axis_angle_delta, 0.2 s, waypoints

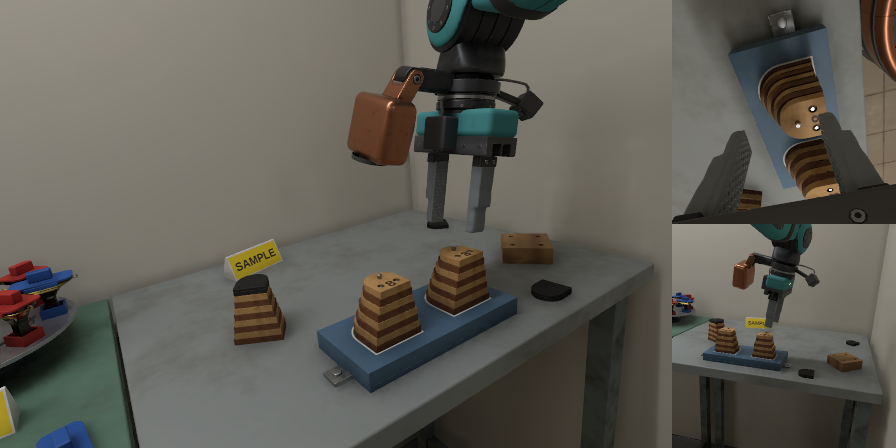R 543 155 122, -7 16 -99, -91 -41 0, 53. Camera 93 328 263, 96 -7 -28, -10 -99 -11

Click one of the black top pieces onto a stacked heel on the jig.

position: 13.0 -3.6 -1.6; rotation: -0.40 -0.11 -0.91 14.2
